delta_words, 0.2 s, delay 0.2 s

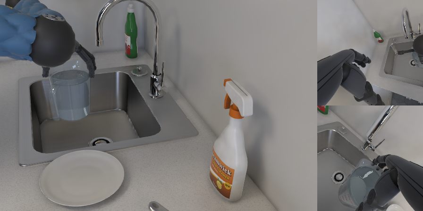R -248 435 921, -5 100 -2, 93 5 36, 96, tips 17 -12 121, 30 114 118, 6 115 121, -18 109 120. L -517 151 920, 0 100 0, -44 0 -90, 96, tips 17 13 122, 29 -106 123, 6 -107 125, -18 -107 121. Camera 772, 2 51 86, 100 -3 0

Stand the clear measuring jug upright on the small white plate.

R up 24 tipaway 0 close 1t501536502i500479506m500480503r499497501 L left 1 up 20
